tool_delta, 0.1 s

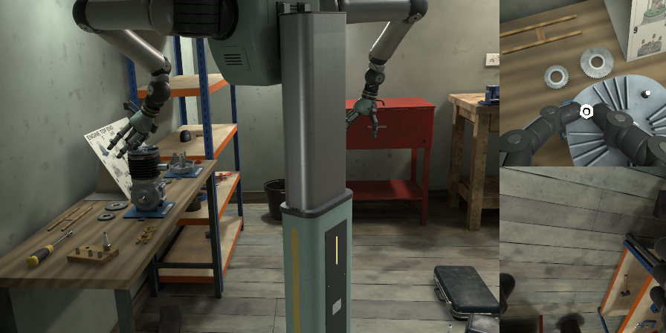R 419 394 1838, -23 96 13, -96 -21 -18, 117, tips 0 -68 145, 23 67 147, 0 67 147, -23 67 147. L -426 344 1563, -53 82 23, 46 5 89, 6, tips 0 16 144, 23 -83 143, 0 -8 146, -23 -84 143. Base. Camera 596, -1 27 96, 100 5 0

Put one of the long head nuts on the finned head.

R500500500500500500501t500499500i500499500m500500500r500499500 L499500500500500500499t500501500i500496498m500499500r500497498 B500500500
